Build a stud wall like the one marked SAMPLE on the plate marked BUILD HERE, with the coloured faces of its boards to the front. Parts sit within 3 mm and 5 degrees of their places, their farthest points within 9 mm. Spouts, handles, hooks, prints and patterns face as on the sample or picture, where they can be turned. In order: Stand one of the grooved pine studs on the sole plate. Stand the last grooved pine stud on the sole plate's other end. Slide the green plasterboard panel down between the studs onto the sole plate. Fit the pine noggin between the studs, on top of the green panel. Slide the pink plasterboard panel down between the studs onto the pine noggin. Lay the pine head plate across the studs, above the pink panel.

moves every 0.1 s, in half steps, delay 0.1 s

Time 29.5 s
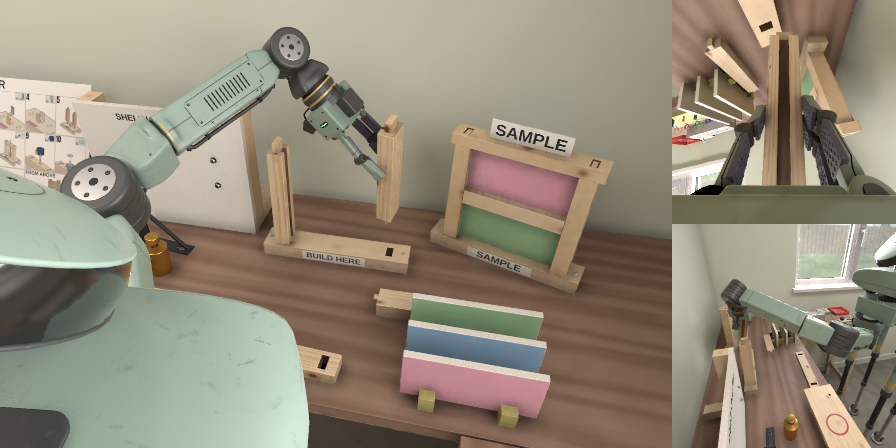C537 R517617449566573482543482588043e418599397

R507534496478474502500
R507532496481478500500
R506530499486484499500
R503522501491488501500
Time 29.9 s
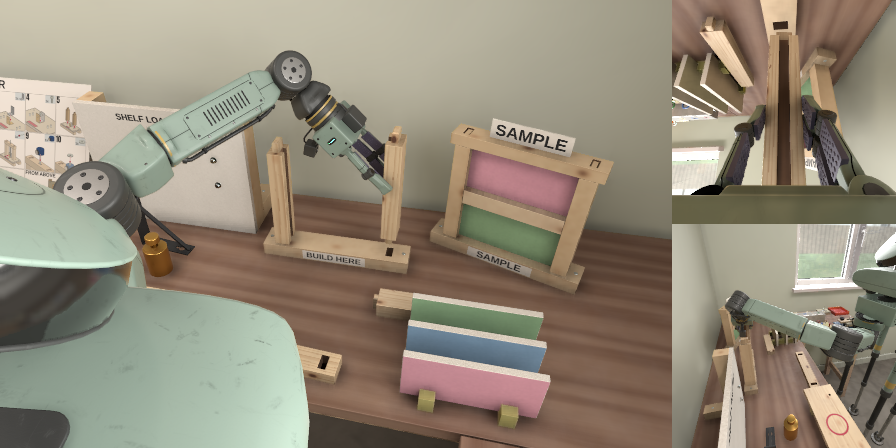C537 R519624448569571483528496596043e414601397

R500512500496494500500
hold
hold
hold
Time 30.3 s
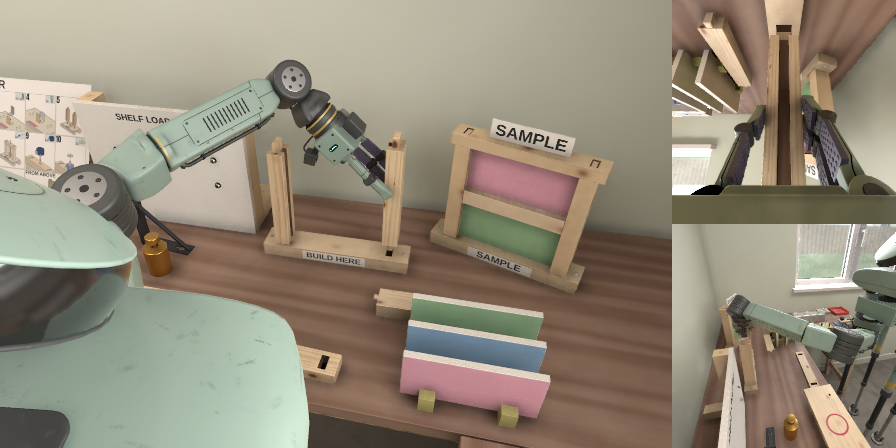C537 R519627448570570484523500597043e413602396

R499506498
R496514498
R497518499
R498516501
R500516500
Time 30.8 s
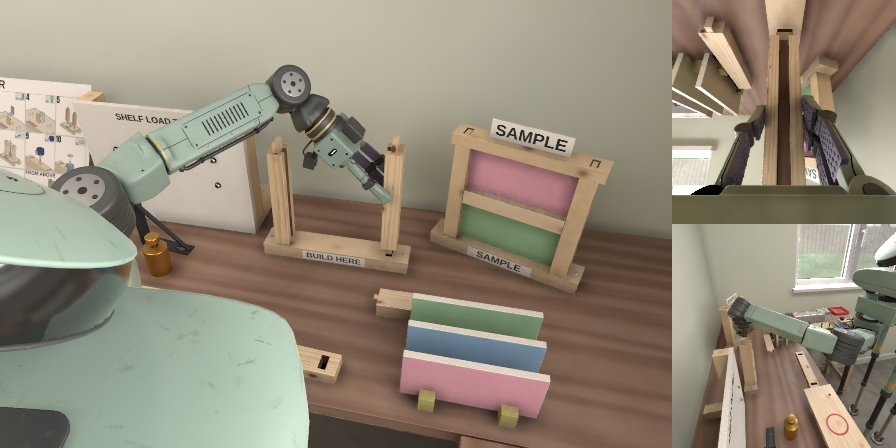C537 R519629448570570484523500597043e412603396

R500518500
R500524500501502502500
R502536499
R503544501
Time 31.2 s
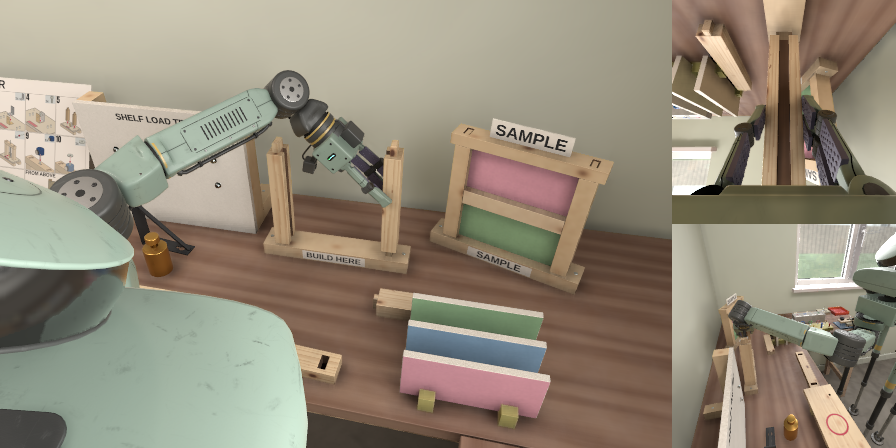C537 R519631448570569484523499597043e411604396

R503550501
R504556502
R504556502
R503548501
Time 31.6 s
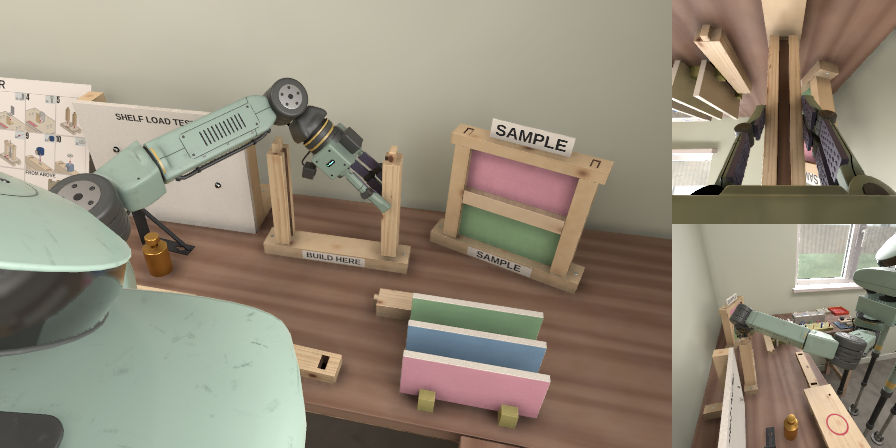C537 R518633448571569485523498597043e410606397

R503540501499500506500
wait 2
R506526501
R506514501
R506506501
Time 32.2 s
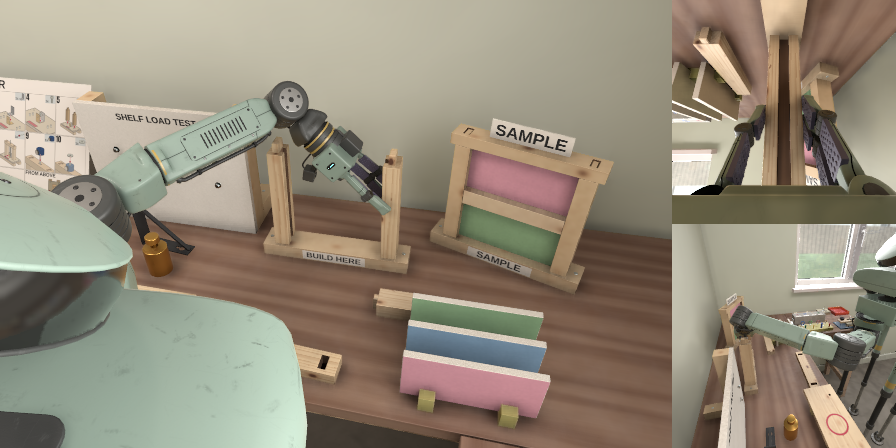C537 R519635448571569484523499597043e410607397

R504502502499500503523
R503500501
hold
hold
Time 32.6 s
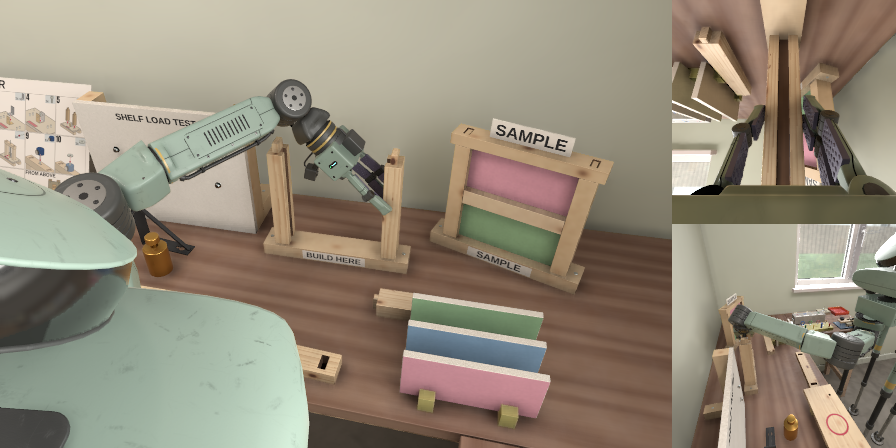C537 R519635448570570484523499597047e411606397

R500500500
hold
hold
hold
R498500501501498506500
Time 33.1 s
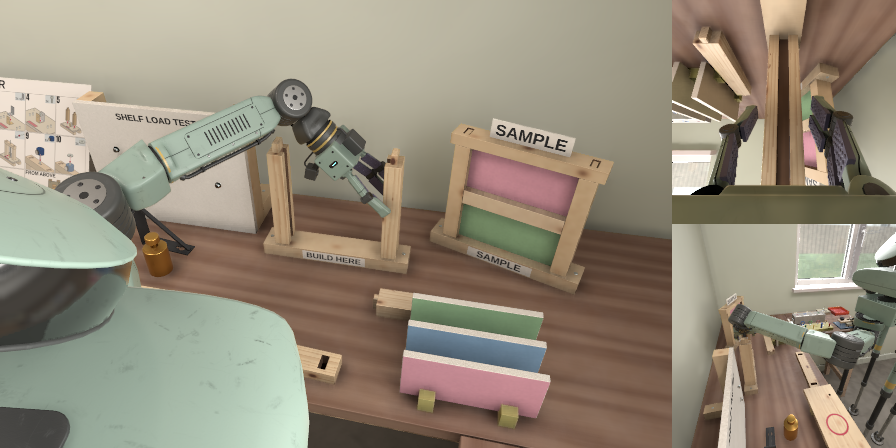C537 R519635448570570484523499597066e411606397

R494498501504496510500
R491496501508494516500
R488494503512494523500e511468491
R488492503515492528500e516472495
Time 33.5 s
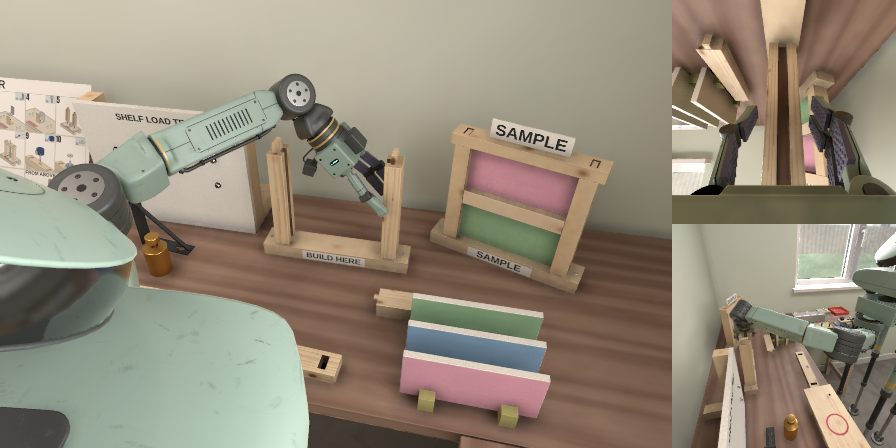C537 R518634449564576489520498598066e412601396

R486494504515490533500e518478498
R483492503517490534500e524478501
R483490503517490534500e524484501
R483490503518488536500e528486504
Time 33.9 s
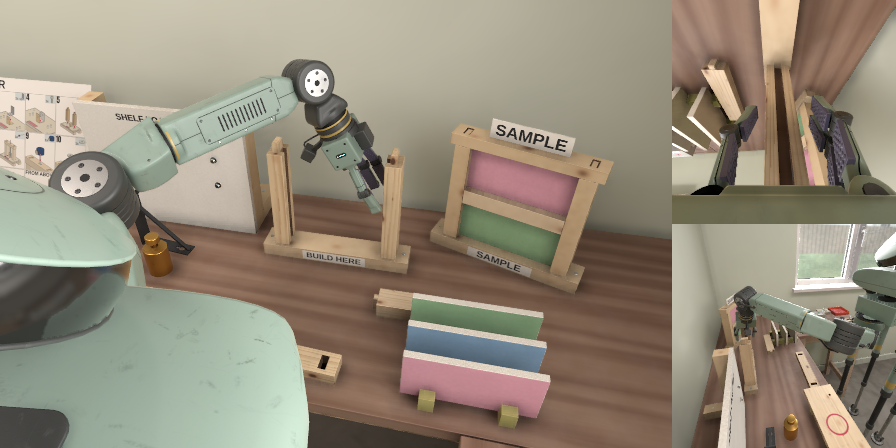C537 R515633449547588500516491598066e416596395

R482492504518490533500e526490505
R480492498520498528500e517496504
R474490492518506522500e497504499
R472490485518518510500e471526502
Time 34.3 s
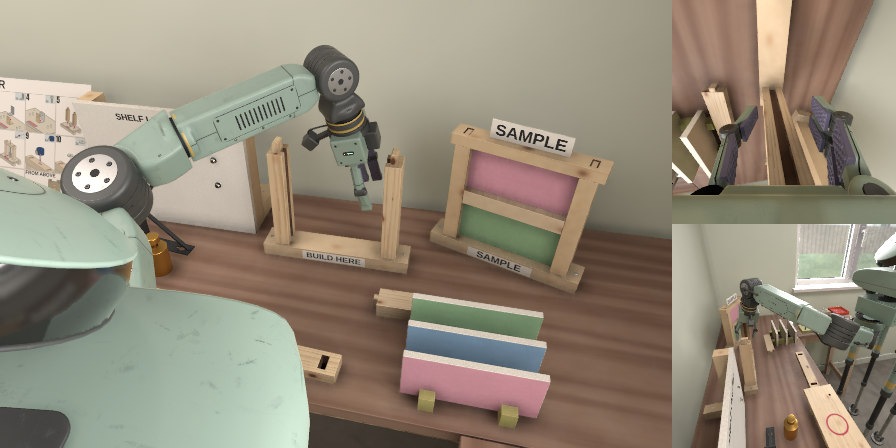C537 R510630449523596516514480597066e420594396

R471492480518530498500e447538498
R469494479517534494500e437534489
R466492476516536492500
R470490474515536493500
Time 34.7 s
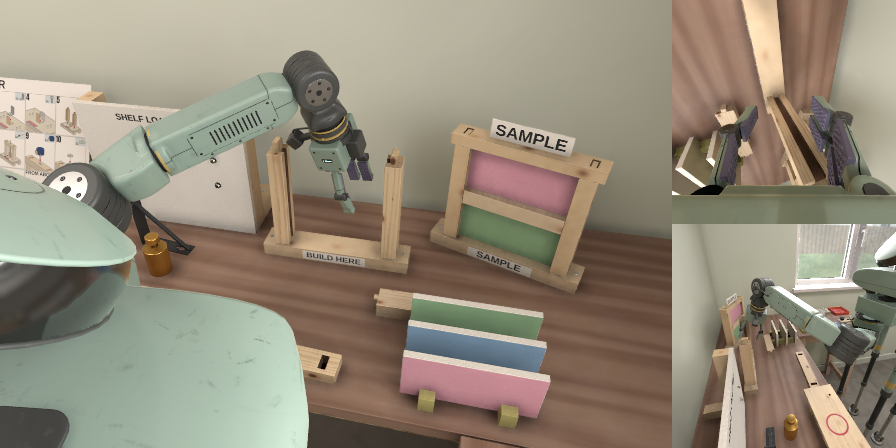C537 R504628445528593524533467588066e411600395

R471492476515534493500
R475492478516534495500
R478492476516534495500
R487494475515536498500
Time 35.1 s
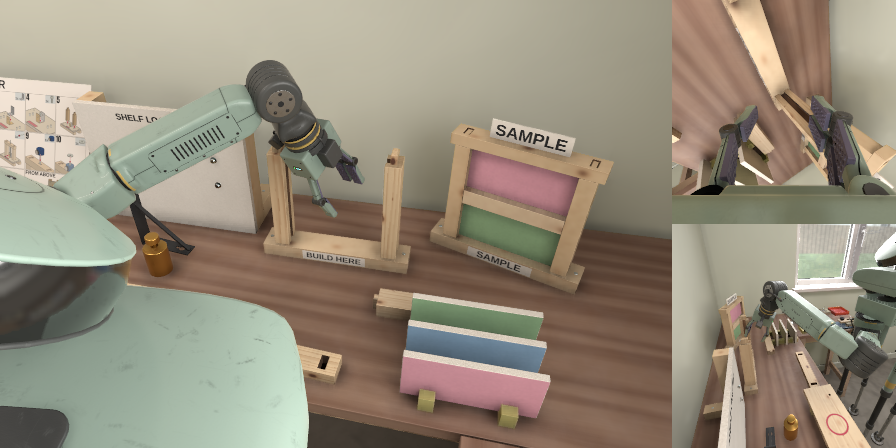C537 R498627440539588527552455572066e399606390

R496496474514536501467
R505498474515536505500
R512498474516534507500
R522500475514534508500
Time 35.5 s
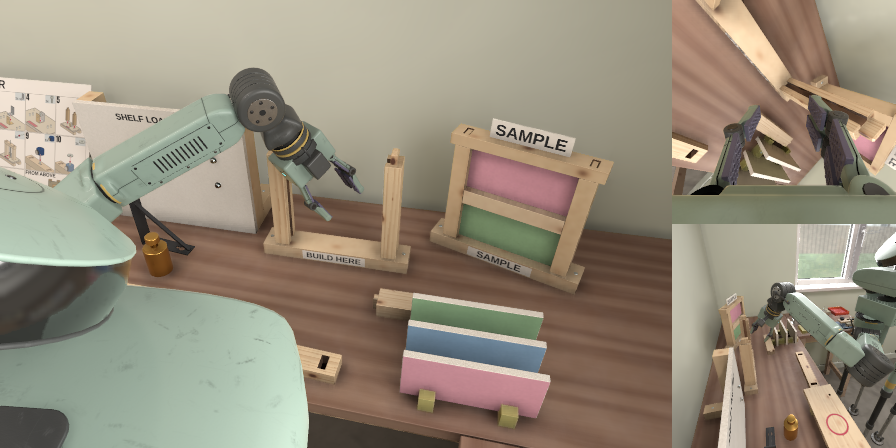C537 R497626435544586526569449551056e394611389

R528500473515534509500
R533502473516534511500
R534502475516534511500e524500516
R535502474516534511500e528502518
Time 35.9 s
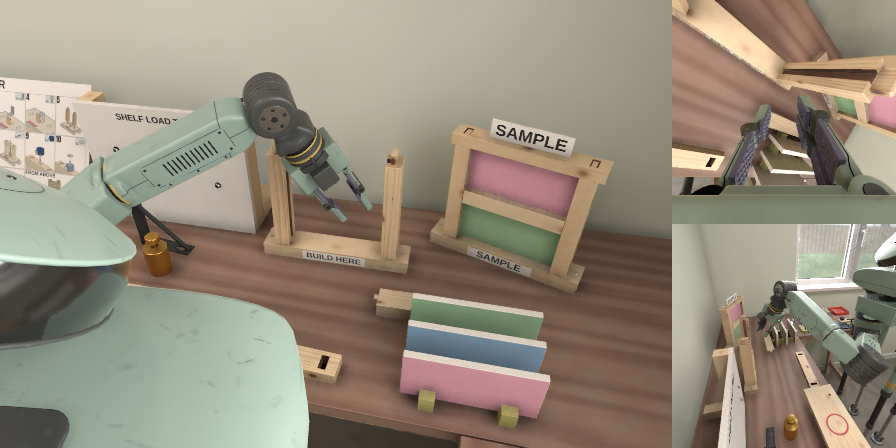C537 R503626429545586525583450525033e397611390

R535500474516534511500e528494515
R534500475516534511500e526488512
R533502473516534511500e526490512
R533502473516534511500e527494514
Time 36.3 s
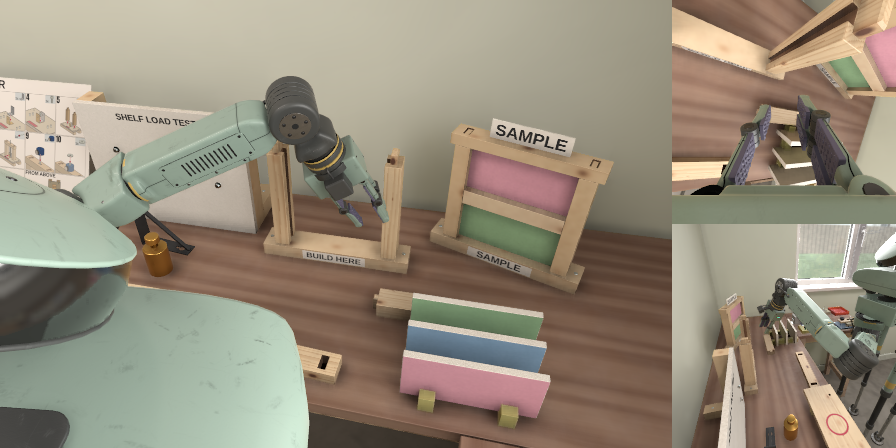C537 R511626423544587524590456498033e402610394

R532502476516532511500
R535500474516534511500
R535502474516534511500
R534502475516534511500
